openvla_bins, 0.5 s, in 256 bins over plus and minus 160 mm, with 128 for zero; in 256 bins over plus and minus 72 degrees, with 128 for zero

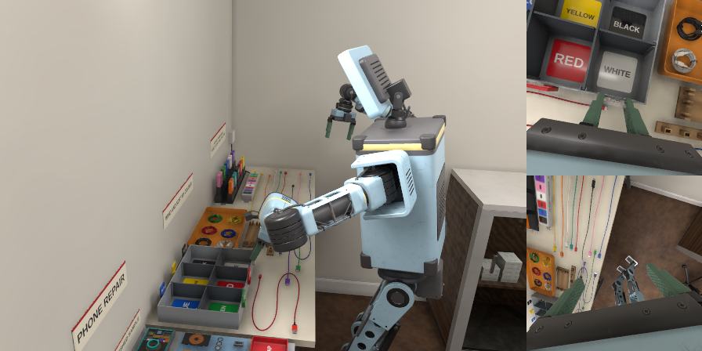R 351 -183 2008, -18 95 26, 90 5 43, 110. L -31 274 1509, -42 83 36, 11 -35 93, 35. Base. Camera 872, 3 -93 -35

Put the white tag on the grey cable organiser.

128 128 128 128 128 128 255 127 129 129 128 128 128 0 128 128 128
